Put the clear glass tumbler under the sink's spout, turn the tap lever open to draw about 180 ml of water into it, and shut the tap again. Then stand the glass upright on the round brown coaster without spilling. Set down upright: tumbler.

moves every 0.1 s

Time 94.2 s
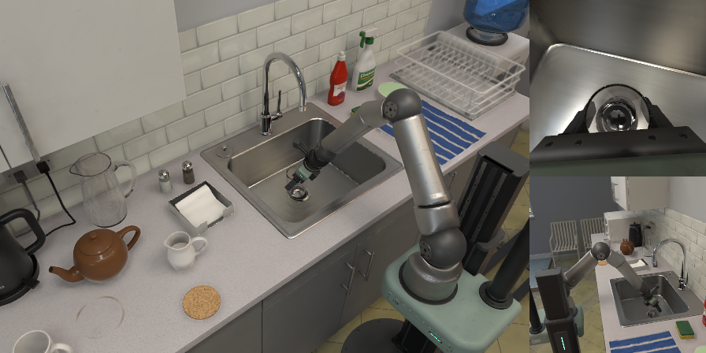C544 R530801564457587526552500585079e596679509

R501504500
R500505500500501500500
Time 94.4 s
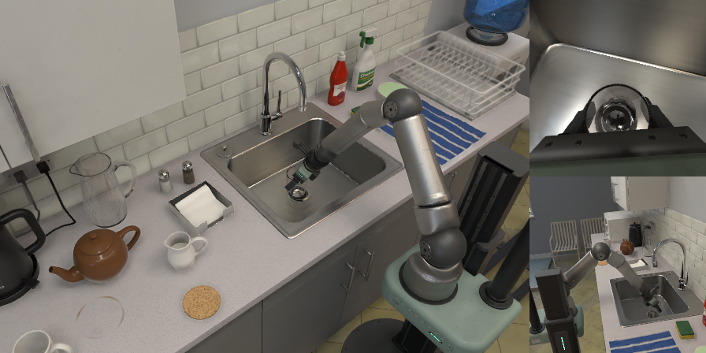C544 R530801564457586526552500585079e596679510

R500499500500500500500
hold
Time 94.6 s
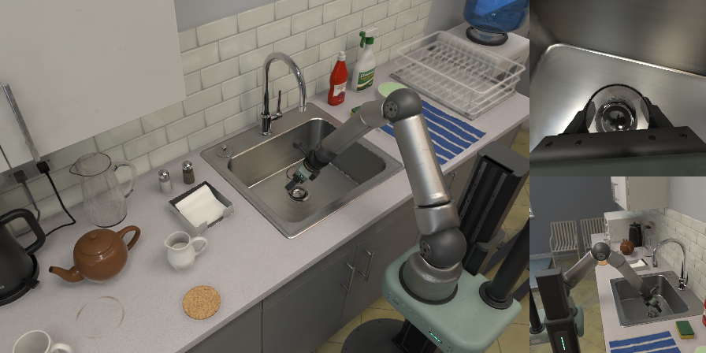C544 R530801564457586526552500585079e596679510

hold
R500500499
hold
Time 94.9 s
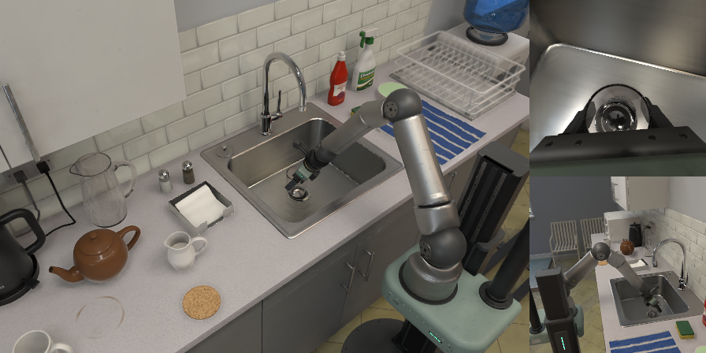C544 R530801564457586526552500585079e596679509

hold
R500500500500500500531
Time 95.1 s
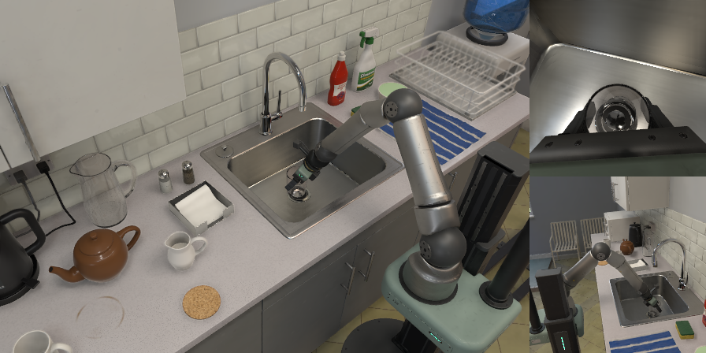C544 R530801564457586526552500585081e596679510

hold
R501500500499501500500
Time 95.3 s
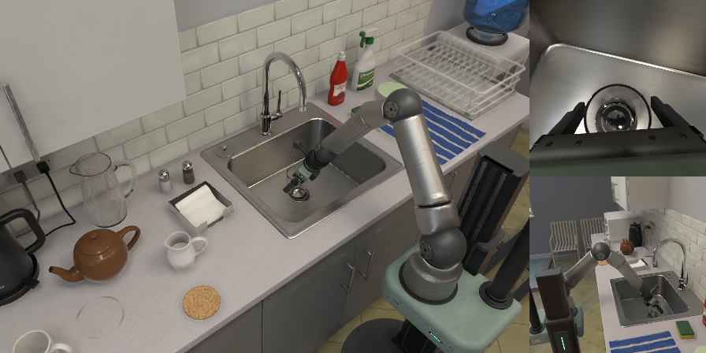C544 R530801564457586526552500585110e596679510

hold
R500500499500500500500
